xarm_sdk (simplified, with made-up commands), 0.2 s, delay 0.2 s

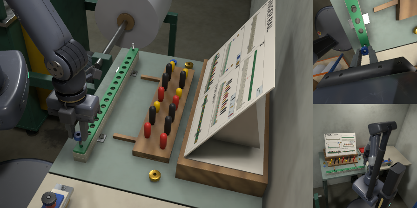R 323 -183 89, 0 -1 -100, 92 -40 1, 23. Base. Camera 389 -804 745, 15 72 -67, 99 -16 4
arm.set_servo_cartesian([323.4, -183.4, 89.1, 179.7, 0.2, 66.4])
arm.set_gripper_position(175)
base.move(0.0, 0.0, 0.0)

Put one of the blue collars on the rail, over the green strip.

arm.set_servo_cartesian([325.0, -183.9, 87.5, 179.8, 0.2, 66.4])
arm.set_gripper_position(82)
base.move(-0.2, 0.0, 0.0)
